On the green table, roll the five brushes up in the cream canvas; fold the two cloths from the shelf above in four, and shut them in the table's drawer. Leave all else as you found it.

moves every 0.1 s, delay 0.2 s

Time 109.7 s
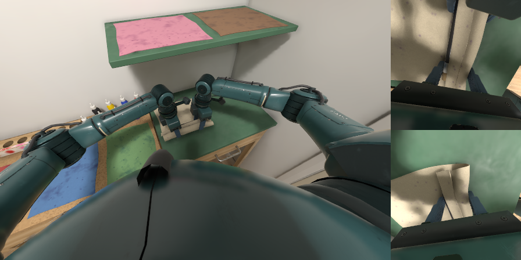C555 R502626348490599496539500408055e575565317 L477627338509599505539501408055e415572286 E487554

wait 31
R501500499499500499496 L501500499498500499496
R501499498497500498500 L501499498496500499500
R501498498494500497500 L501498498494500498500
R501498497492499496500 L501498497492500497500
R501497496491499496500e488494506 L502497496491500496500
R501497496491500496500 L502497496490500496500e505496504
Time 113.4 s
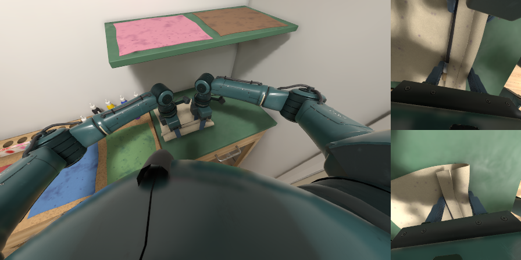C555 R503626347492599491539495408054e574565317 L477627337511599500539495408054e416572286 E487554

R502496496491500496500 L502497496490501496500
R501496496490500496500 L502496496490500496500
R501497496490499495500 L502497496490500496500
R501497497491499495500 L502497496490500496500
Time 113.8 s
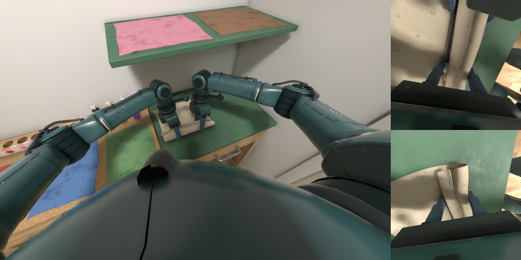C555 R504625346498597478538480410054e569563319 L478625336517598486538480410054e418570288 E487554

R501497496491500496500 L502497497490501496500
R501497496490500496500 L502496497490501496500
R501497497490500496500 L502496497491500496500
R501497497491499496500 L502497497491500495500
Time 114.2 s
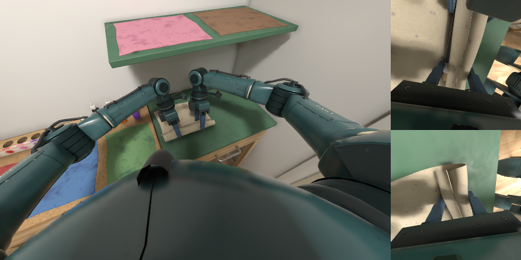C555 R504623344505592462536463414054e561563321 L478624334524593470537463415054e423570290 E487554

R501497497491500496500 L502497497491500495500
R501497497490500496500 L501497497490501496500
R501498497491500496500 L501497497491501496500
R501498497492499496500 L501498497492500496500
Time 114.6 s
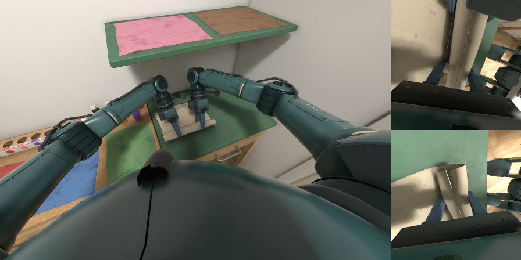C555 R505622343510586450534449421054e554563321 L479623333529586458534449421054e427570291 E487554

R501498498494499497500 L501498498493500497500
R501499498495500498500 L501498499495501498500
R500500499
hold
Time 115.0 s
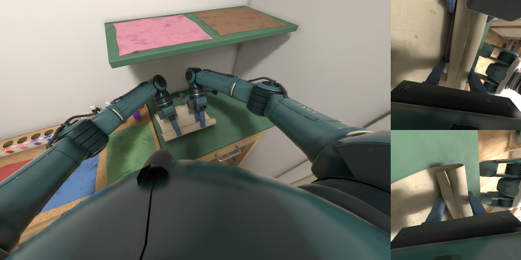C555 R505621342514580441531440426054e549562321 L479622332533580449532440427054e430569292 E487554

hold
hold
hold
hold
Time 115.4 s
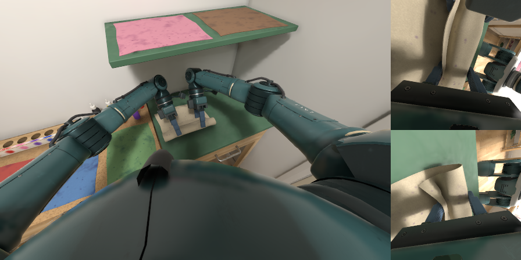C555 R505621342514578439531438428054e547562321 L479622332533578447531438428054e431569292 E487554

hold
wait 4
R500498500 L500498500
R500497500 L500497500
R500496500 L500496500500500499500
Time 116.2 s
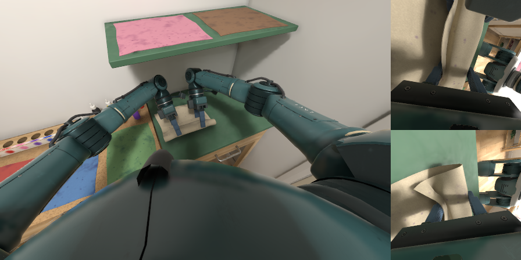C555 R505621342514578439531438428054e547562321 L479622332533578447531438428054e431569292 E487554

R500496500500499500500e502494502 L500495500
R500496500e503492502 L500495500
R500496500e503494501 L500496500
Re502497500 L500497500
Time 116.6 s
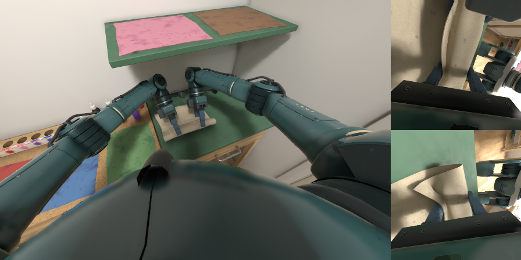C555 R505620342515578439531438428054e548561321 L479620331534578448531438428054e431568292 E487554

hold
hold
hold
L500499500501500499490
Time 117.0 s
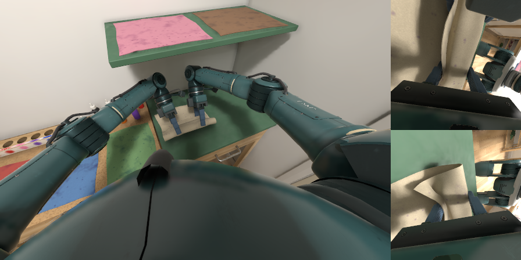C555 R505619342515578439531438428054e548559322 L479619331534578448531438428054e430568292 E487554

L500499501501500499510
hold
L500499502501501499509
hold
L499498502501500500507
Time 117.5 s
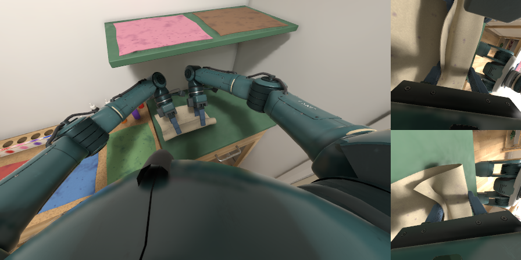C555 R505619342515578440531438428054e548560322 L479619332534578448531439427064e430568292 E487554

L498496504502500501500
L498495505502500501513
L498494506502500501500
L497494506503500501506
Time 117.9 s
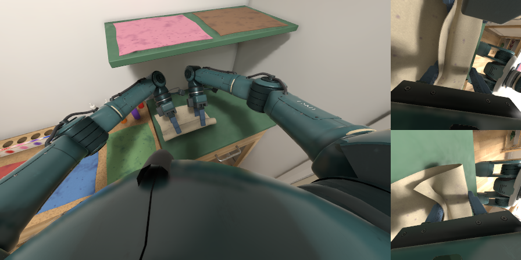C555 R505619341515578440531438428054e548560322 L479618333533580450531440426075e430567293 E487554

L497493505504500502500
L498493504505500502500
L499492503507500503500
L499492502510500504500
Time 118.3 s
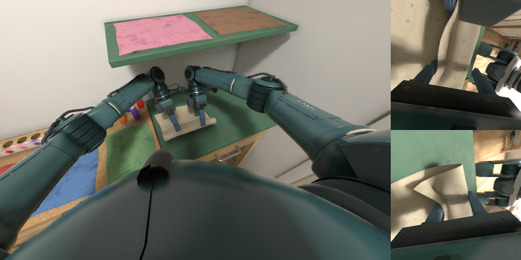C555 R505619341515578440531438428054e548560322 L478615335532582453532444424083e429566293 E487554

L499491500512500505500
L500491499512500505497e481496496
L501492498513500506500
L501493498513500506500
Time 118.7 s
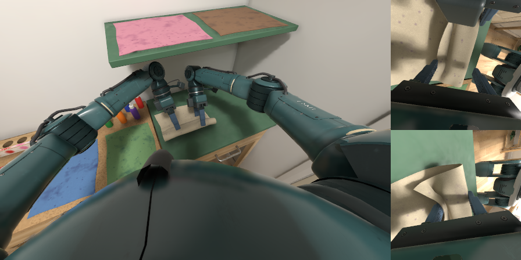C555 R505619342515578440531438428054e548560322 L478611336526591467535459416083e421565292 E487554

L501496497514500506500
L501498497514500506495
L501501496515500506500
L502502496515500506500
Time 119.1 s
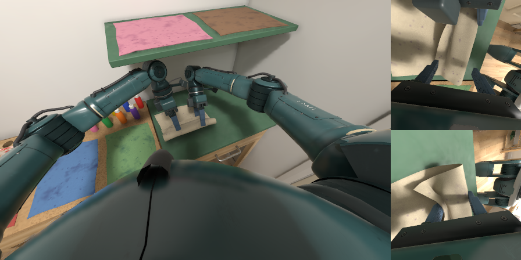C555 R505619342515578440531438428054e548560322 L478609335519597483537477410080e416564290 E487554

L502503495515500506500
L502503495515500507495
L501503495515500507500
L502502496515500507500
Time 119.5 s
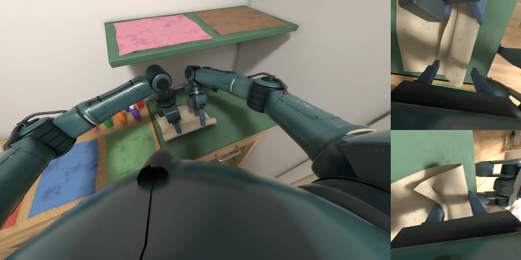C555 R505619342515578440531438428054e548560322 L479610333509599508538504408071e412565288 E487554

L502501495515500507500
L502501495516500507495
L502501495516500506500
L502501495515500506497
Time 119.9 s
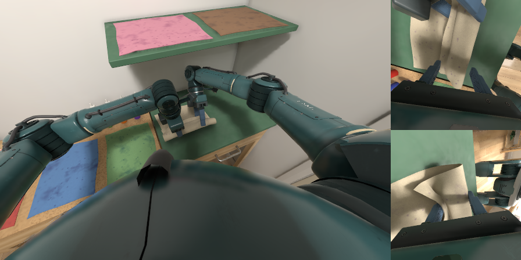C555 R505619342515578440531438428054e548560322 L480610331499595530536528411066e411565288 E487554

L502501495515500507500
L502500495515500507500
L502500494515500507500
L503500494516500506495
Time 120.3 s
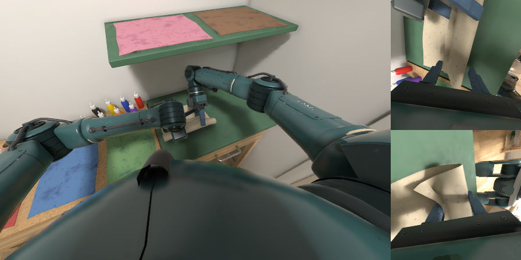C555 R505619342515578440531438428054e548560322 L480611329491587549533549419062e412566288 E487554

L503499495515500506500e510501504
L502499495514499506500e511501504
L501499496511499505500e509501503
L501500497507500503500
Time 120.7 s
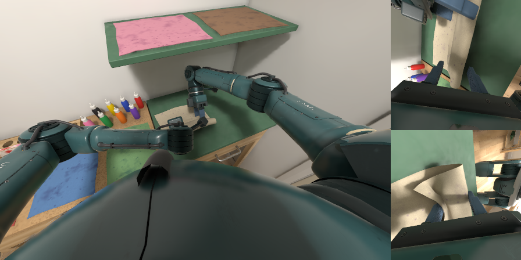C555 R505619342515578440531438428054e548560322 L482610327484573567528568432057e416567289 E487554

hold
hold
hold
L499502501
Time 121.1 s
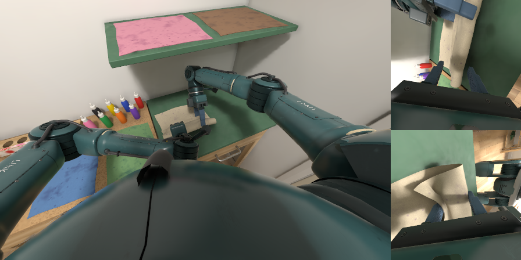C555 R505619342515578440531438428054e548560322 L482610326480564575524577441057e418568289 E487554

L498505503
L497508505500499500500
L497510507
L497510508
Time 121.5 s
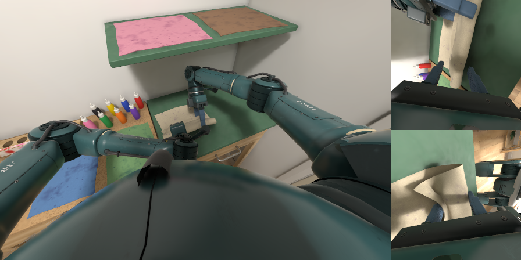C555 R505619342515578440531438428054e548560322 L481612327480564574524577441057e418568289 E487554

L496510508
L496510509
L496509509
L496508509
